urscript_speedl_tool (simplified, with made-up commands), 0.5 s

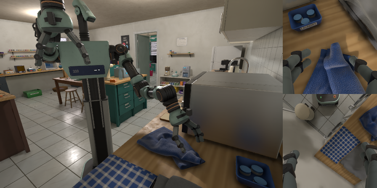R -258 17 466, 0 100 0, 98 0 21, 126, tips 0 -75 146, 12 74 147, -12 74 147. L 195 361 481, 38 78 -50, -85 8 -52, 81, tips 0 50 145, 12 -48 146, -12 -48 147. Camera 1347, -1 29 96, 100 3 0

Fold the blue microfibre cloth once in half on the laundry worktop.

right: speedl(in_tool([-0.001, 0.001, 0.001, 0.00, 0.00, 0.00]), a=5)
right: rq_move(0)
right: set_thumb([0.000, 0.000, 0.000])
right: set_index([0.000, 0.000, 0.000])
right: set_middle([0.000, 0.000, 0.000])
left: speedl(in_tool([-0.034, 0.007, -0.055, -0.21, -0.60, 0.19]), a=5)
left: rq_move(109)
left: set_thumb([0.000, -0.004, 0.000])
left: set_index([0.000, 0.006, 0.000])
left: set_middle([0.000, 0.007, 0.000])
